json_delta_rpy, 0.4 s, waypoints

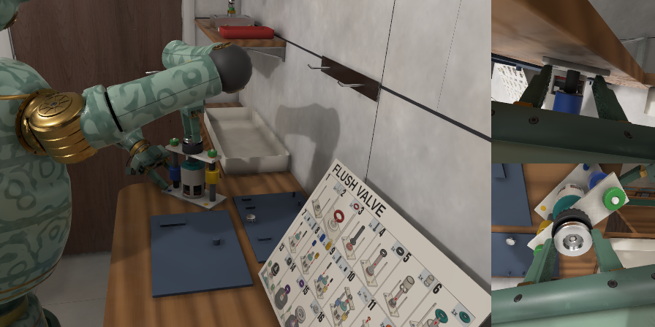R 485 -218 190, 10 -7 -99, 55 83 0, 47. L 494 -134 22, -9 -86 -51, 99 -10 0, 55. Base. Camera -426 -845 594, 82 41 -40, 46 -89 3

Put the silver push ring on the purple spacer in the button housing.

{"right": {"position": {"x": 1.4, "y": -0.3, "z": -9.6}, "rotation": {"roll": 0.1, "pitch": 0.1, "yaw": 0.0}, "grip": 0.40}, "left": {"position": {"x": 0.1, "y": 1.1, "z": -11.2}, "rotation": {"roll": 1.4, "pitch": 0.0, "yaw": 0.0}}, "base": {"forward": 0.0, "left": -0.1, "turn_left": 0.0}}
